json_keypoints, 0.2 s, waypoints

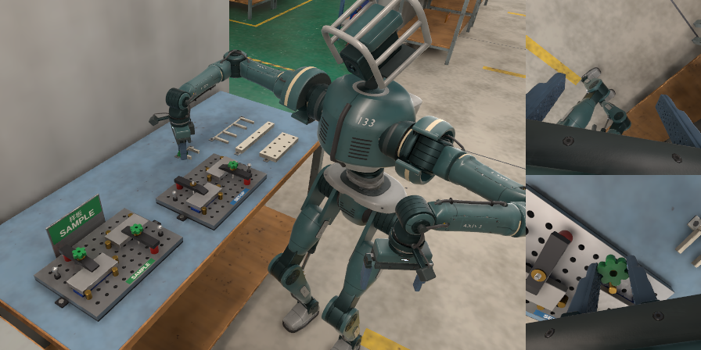R 357 -481 113, -1 0 -100, -41 -91 1, 32. L 373 349 195, 0 0 -100, 72 -70 0, 110. Base. Camera 1029 568 941, -58 -56 -60, -72 69 5
{"right": {"points": [358.2, -480.6, 232.8, 367.6, -457.6, 112.6, 346.5, -504.7, 113.0]}, "left": {"points": [373.8, 349.3, 314.8, 419.8, 303.9, 194.6, 326.7, 394.6, 194.9]}, "base": [0.0, 0.0, 0.000]}

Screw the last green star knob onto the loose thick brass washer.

{"right": {"points": [376.1, -434.3, 235.8, 377.0, -423.8, 115.8, 374.0, -443.6, 115.8]}, "left": {"points": [373.8, 349.5, 314.5, 419.6, 303.8, 194.3, 326.7, 394.7, 194.6]}, "base": [-0.1, 0.0, 0.000]}
